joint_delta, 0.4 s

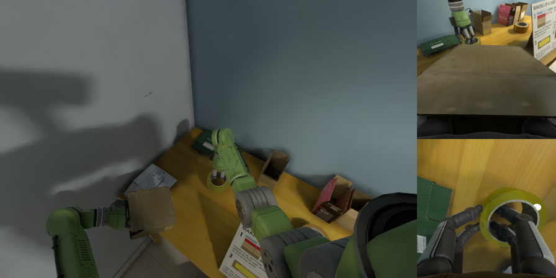R joints 1 22 26 41 146 108 -8, 597 -204 51, -1 1 -100, -89 46 1, 10, tips 18 -13 146, 18 14 146, -18 13 145, -18 -13 145. L joints 22 -25 60 55 108 -129 34, 442 111 160, 11 -88 -47, -99 -8 -7, 106, tips 18 65 149, 18 -57 153, -18 -59 152, -18 64 151. Torso joints 752. Base. Camera 112 -21 849, 66 -17 -73, -25 -97 0

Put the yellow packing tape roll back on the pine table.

R497517466487517454525490t500500500i500499500m500499500r500501500 L556475454454633530464520t500536481i500447468m500448468r500547469 B500500500
